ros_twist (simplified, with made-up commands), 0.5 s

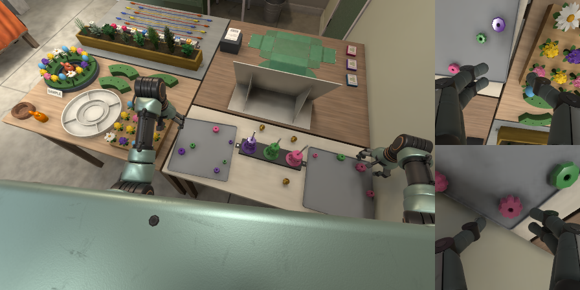R 450 -619 60, 11 -18 -98, 86 52 0, 61, tips 0 -40 146, 12 39 147, -12 39 146. L 502 239 171, 12 0 -99, 0 100 0, 54, tips 0 36 146, 12 -35 147, -12 -35 147. Base. Camera 116 5 815, 43 5 -90, 10 -99 0

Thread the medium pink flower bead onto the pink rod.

right_twist: {linear: {x: 0.000, y: 0.003, z: 0.001}, angular: {x: 0.00, y: 0.00, z: 0.00}}
right_gripper: {position: 0.062}
right_thumb: {thumb_x: 0.000, thumb_y: 0.000, thumb_z: 0.000}
right_index: {index_x: 0.000, index_y: 0.000, index_z: 0.000}
right_middle: {middle_x: 0.000, middle_y: 0.000, middle_z: 0.000}
left_twist: {linear: {x: 0.000, y: 0.000, z: 0.000}, angular: {x: 0.00, y: 0.00, z: 0.00}}
left_gripper: {position: 0.055}
left_thumb: {thumb_x: 0.000, thumb_y: 0.000, thumb_z: 0.000}
left_index: {index_x: 0.000, index_y: 0.000, index_z: 0.000}
left_middle: {middle_x: 0.000, middle_y: 0.000, middle_z: 0.000}
cmd_vel: {linear: {x: 0.000, y: 0.000}, angular: {z: 0.000}}
